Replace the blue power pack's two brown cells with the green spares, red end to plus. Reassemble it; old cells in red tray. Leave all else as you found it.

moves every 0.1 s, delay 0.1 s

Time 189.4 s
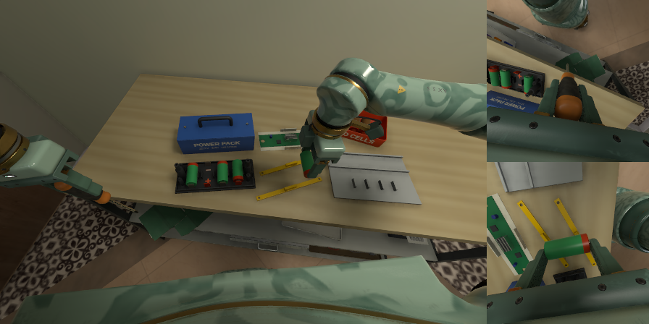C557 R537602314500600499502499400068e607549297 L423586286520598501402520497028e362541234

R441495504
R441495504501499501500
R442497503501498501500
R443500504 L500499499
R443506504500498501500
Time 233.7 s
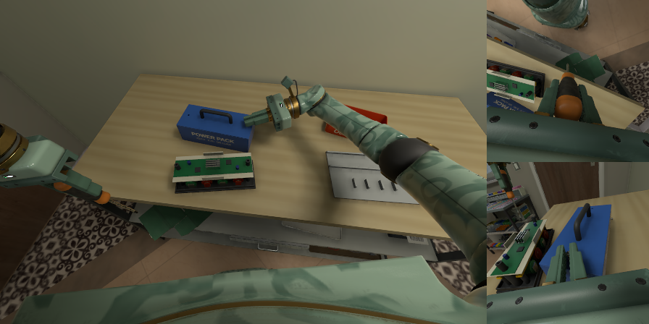C557 R499606355404523482482500598008e579576300 L423586286520598501402520497028e362541233

hold
hold
R500501500
R500502500
R500502499
R500502499
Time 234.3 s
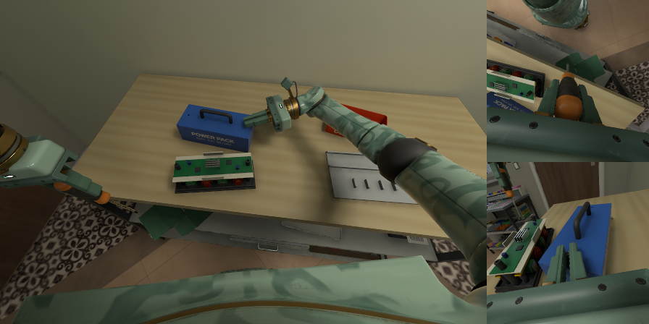C557 R499607355404523482482500598008e579577300 L423586286520598501402520497028e362541233

hold
hold
hold
R500500500501500500510
R500500500501500500508
hold
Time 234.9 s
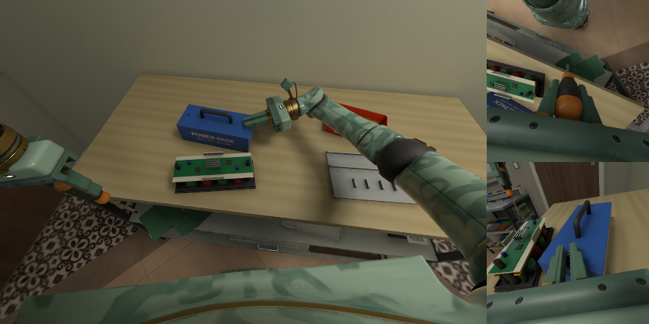C557 R499608354404523482482500598018e579577300 L423586286520598501402520497028e362541233

hold
hold
hold
R502490499500500500525
R503480498499500499500
R503477499494501497500
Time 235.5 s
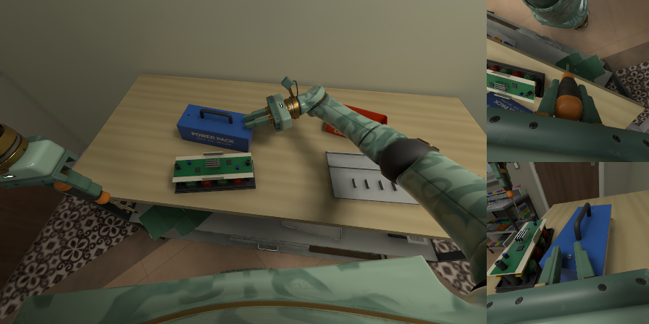C557 R500605354404523482482500598036e580576299 L423586286520598501402520497028e362541233

R501482499487504493500
R498488500477509487500
R495493501468513482500
R494495501464516480500
R494495501464519479500
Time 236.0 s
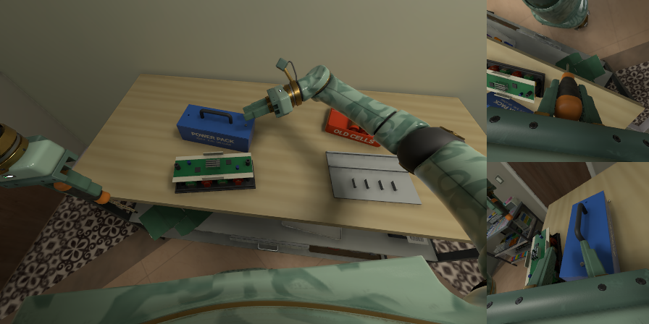C557 R498598354410541484506547588041e586568302 L423586286520598501402520497028e362541233

R495495501464522479500e499482509
R495495501466524479500e497482509
R495495501467525480500
R495494501468528480500
R495494501470530481500
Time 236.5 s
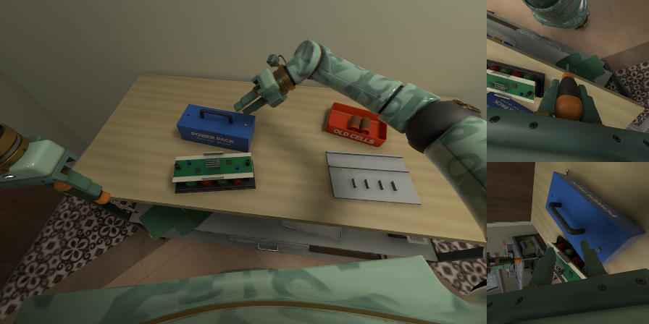C557 R495595355425566488561574529041e584557307 L423586286520598501402520497028e362541233

R495494501473532481500
R495494501474534481500
R495494501475535482500
R495494501477537483500
R496494501480538483500
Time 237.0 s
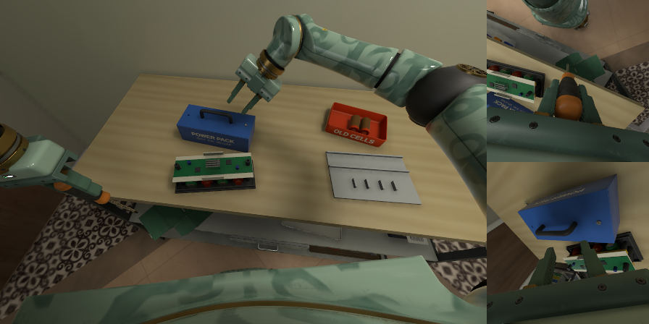C557 R493592356444583493577548458041e578548311 L423586286520598501402520497028e362541233

R496493501482540483500
R496493501484541484500
R496493501487541485500
R496493501489542485500
R496493501492540486500
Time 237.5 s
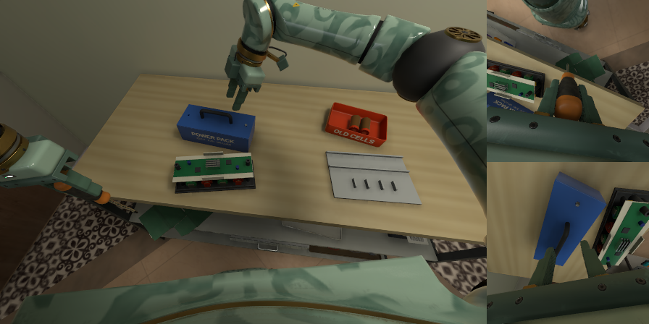C557 R490589357470595500529509405041e567537314 L423586286520598501402520497028e362541233

R497493501494537488500
R498495500496528491500
R499496500498518494500
R499498500500509497500
hold
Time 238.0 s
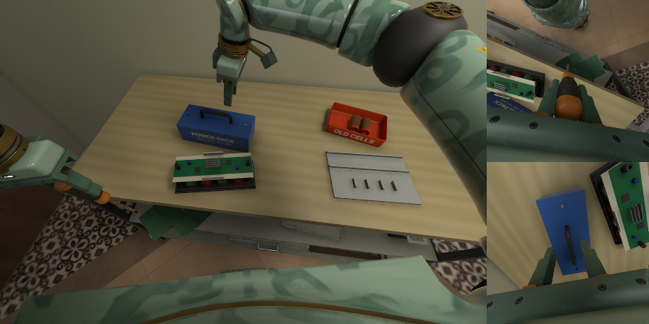C557 R489587358488599503477500403041e555531315 L423586286520598501402520497028e362541233

hold
hold
R494506500
R487514502
R480523505
R475528506
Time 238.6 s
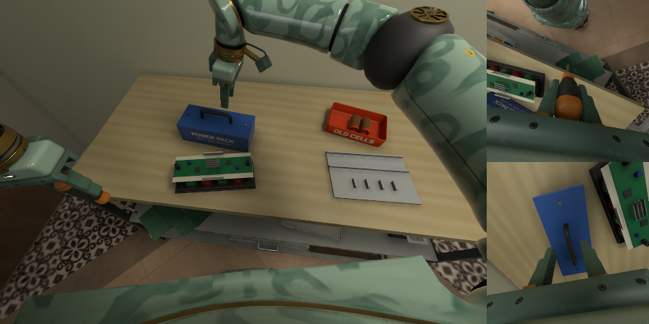C557 R486590358488599503476500403041e551533314 L423586286520598501402520497028e362541234

R478527505
R483523504
R491518502
R497513501
R500507500
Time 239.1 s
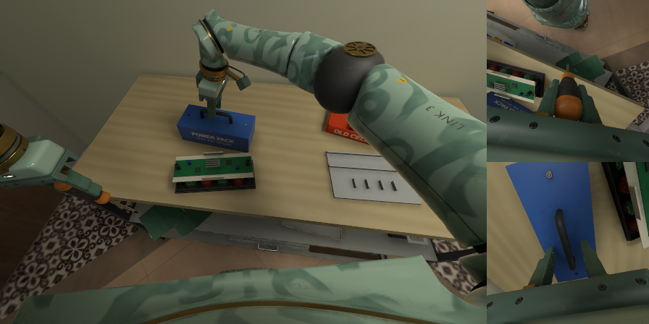C557 R476603361488599503477500403041e536541311 L423586286520598501402520497028e362541233

hold
hold
R500500500500500500460
hold
R500499500
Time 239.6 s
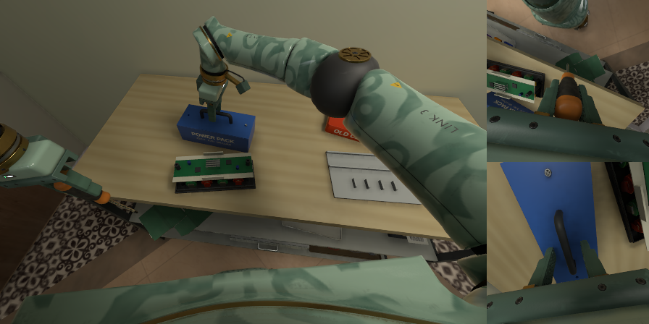C557 R476605361488599503476500403017e535542310 L423586286520598501402520497028e362541233

hold
hold
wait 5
R501498499
hold
hold
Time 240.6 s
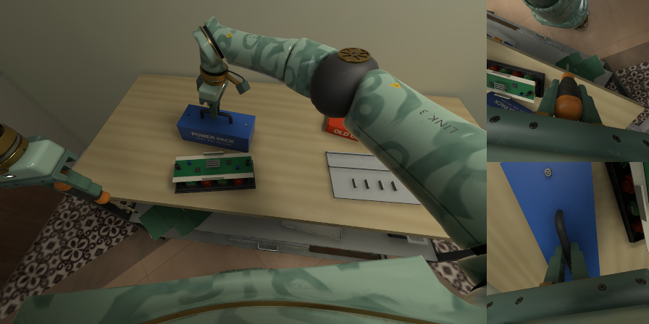C557 R476605361488599503476500403011e536542310 L423586286520598501402520497028e362541233

hold
R500487499
R500475498
R500460496500499500500
R500451490500498501500
R501455474500494501500
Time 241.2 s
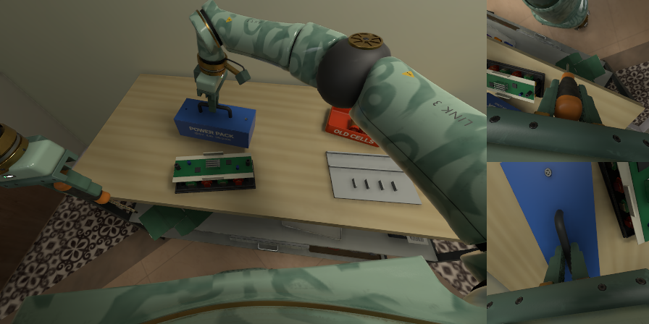C557 R476595360488599503477500403011e537536311 L423586286520598501402520497028e362541233

R502466457500491500500
R502480446499489500500
R501491441499487500500
R501497443499487500500
R501498447499488500500
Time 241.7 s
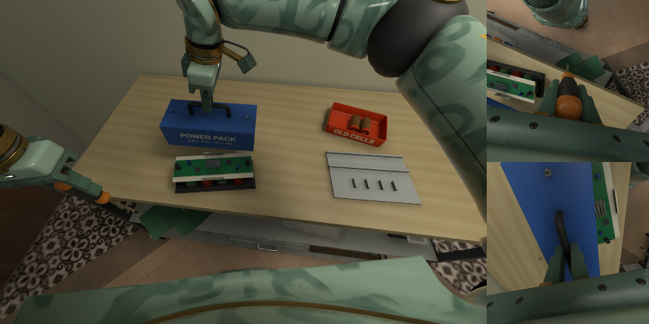C557 R477580334488599501496501400011e554527314 L423586286521598501402521497028e362541233

R501498459499491500500e506505501
R501498472500494500500e502505501
R501499486e502501500
hold
R500499499
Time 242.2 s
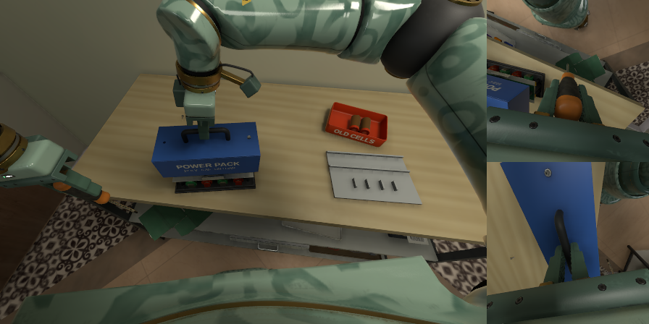C557 R477580318487599499508500400011e556528314 L423586286520598501402520497028e362541233

hold
hold
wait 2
R500499500
hold
hold
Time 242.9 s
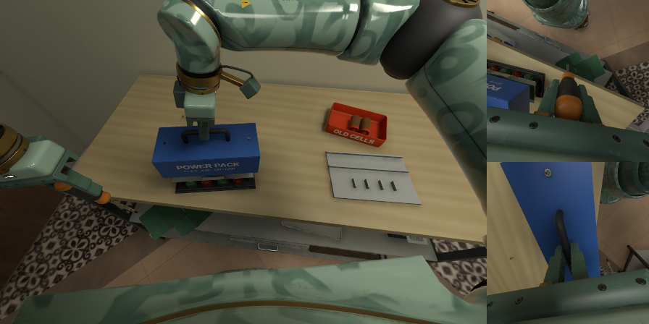C557 R477580319487599499508500400011e556528314 L423586286520598501402520497028e362541233

hold
R500506499
R500514499500500499500
R500520499
R500525499
R501527499
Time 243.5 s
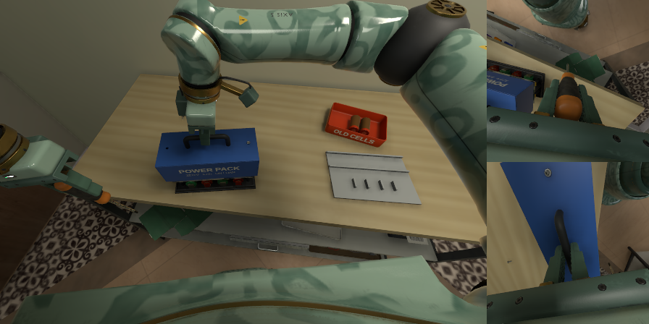C557 R477587319488599499508500400011e555532314 L423586286520598501402520497028e362541233

R501526499
R500519500
R500512500
R500505499
hold
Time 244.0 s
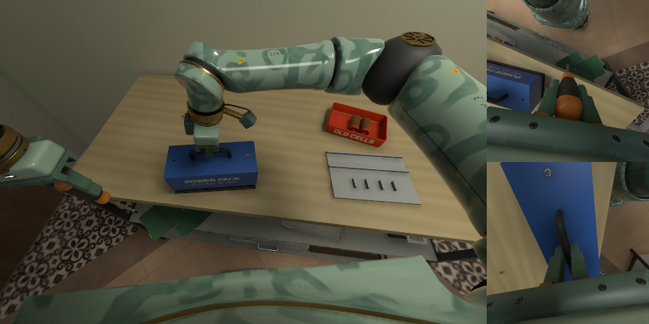C557 R477599319488599499508500400011e555539314 L423586286520598501402520497028e362541233

hold
hold
R501501499
R500503500
R500503500
R500502499
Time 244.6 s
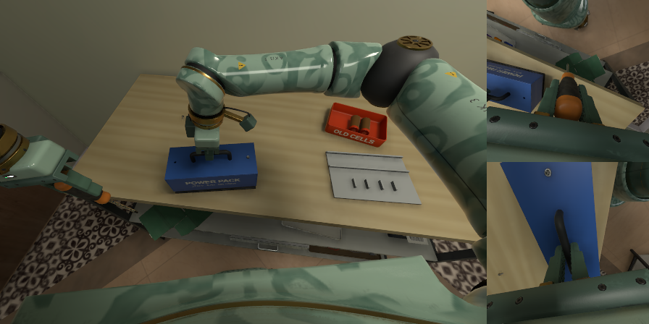C557 R477601319488599499508500400011e555540314 L423586286520598501402520497028e362541233

hold
hold
hold
R501498501
R502498502
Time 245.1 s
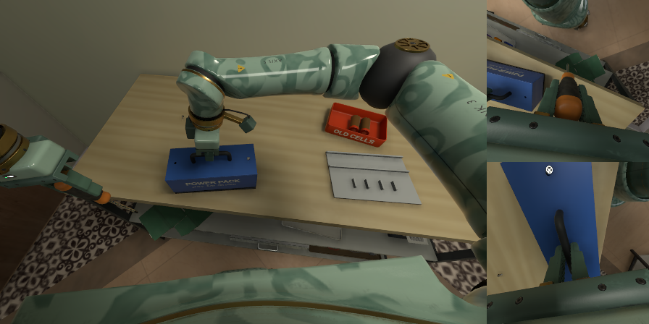C557 R477602318488599499508500400011e555541314 L423586286520598501402520497028e362541233

R500498501
R498498500
R498498499
R499498497
R500498497
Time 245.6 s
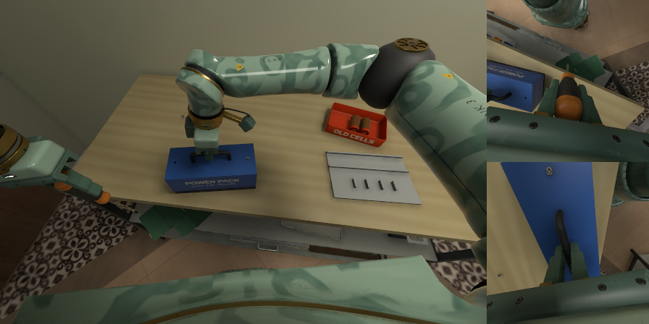C557 R476601319489599499508500400011e555541314 L423586286520598501402520497028e362541233

R502499497
R503499499
hold
R501498501
hold
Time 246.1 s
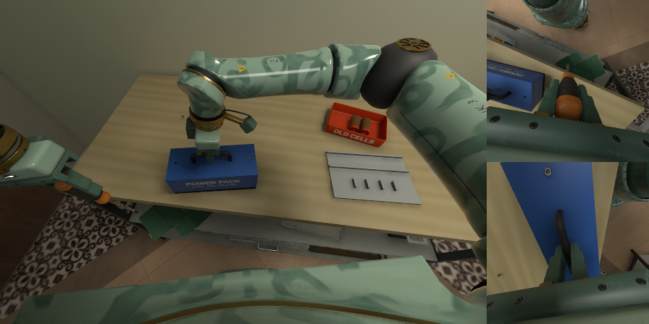C557 R477602318488599499508500400011e555541314 L423586286520598501402520497028e362541233

R500498501
R499499501
R499499499
hold
R500498498
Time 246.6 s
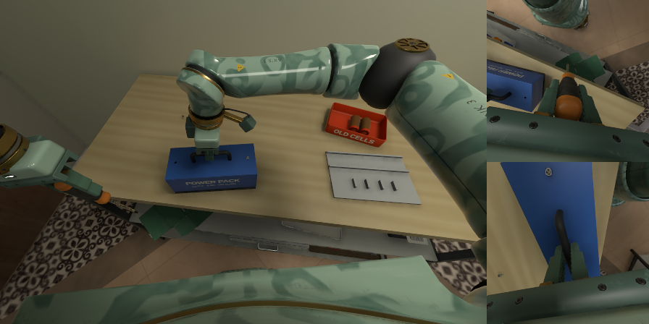C557 R477602319488599499508500400011e555541314 L423586286520598501402520497028e362541233

hold
R501499499
hold
R501499500
hold
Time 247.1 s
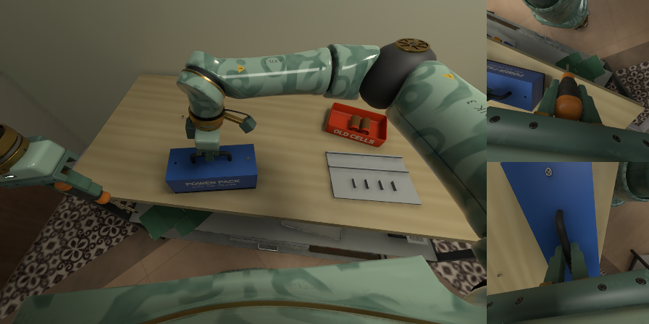C557 R477602319488599499508500400011e555541314 L423586286520598501402520497028e362541233

hold
hold
R500503499
R500507499
hold
R501502500
